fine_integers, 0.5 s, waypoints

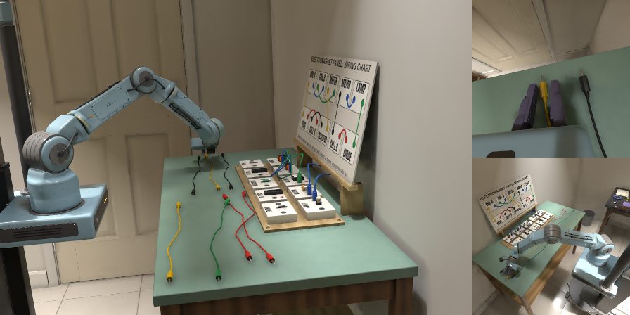R 575 488 836, 0 82 -57, 100 -1 -2, 21. Base. Camera 468 -1476 1304, 11 96 -25, 99 -12 -6
57521,48815,83597,-16558,-16180,-8493,2076,0,0,0

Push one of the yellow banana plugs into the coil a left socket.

56508,48753,82157,-16353,-16444,-8356,1676,3,0,0
